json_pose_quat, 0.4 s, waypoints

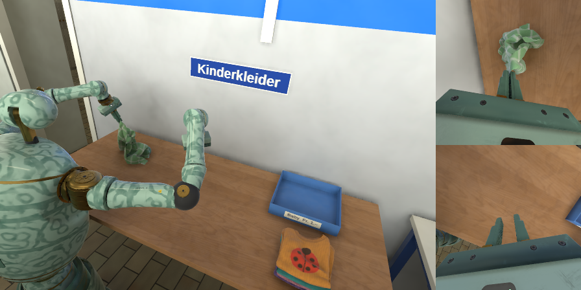R 494 -422 1074, 25 10 -96, 65 -76 9, 24. L 642 152 1045, 34 -18 -92, -89 26 -37, 2. Base. Camera -298 -842 1665, 80 33 -51, 41 -91 6
{"right": {"position": [0.494, -0.422, 1.074], "rotation": [0.002, -0.928, -0.347, -0.135], "gripper": 0.024}, "left": {"position": [0.642, 0.152, 1.045], "rotation": [0.083, -0.582, 0.790, -0.176], "gripper": 0.002}, "base": [0.000, 0.000, 0.000]}

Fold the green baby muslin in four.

{"right": {"position": [0.494, -0.422, 1.075]}, "left": {"position": [0.623, 0.119, 1.133], "rotation": [0.104, -0.574, 0.774, -0.246], "gripper": 0.000}}
